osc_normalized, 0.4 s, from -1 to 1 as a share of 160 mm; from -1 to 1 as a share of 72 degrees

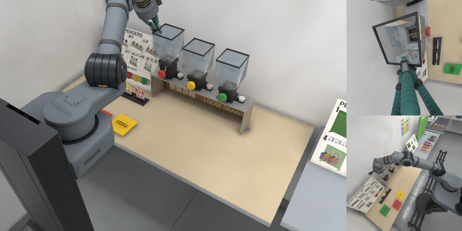R 793 215 395, 47 -2 -89, -76 -52 -39, 9. Base. Camera -329 -619 1164, 60 40 -69, 55 -83 -1

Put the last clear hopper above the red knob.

[-0.006, 0.018, -0.030, -0.012, -0.005, 0.007, 1.00, 0.000, 0.000, 0.000]
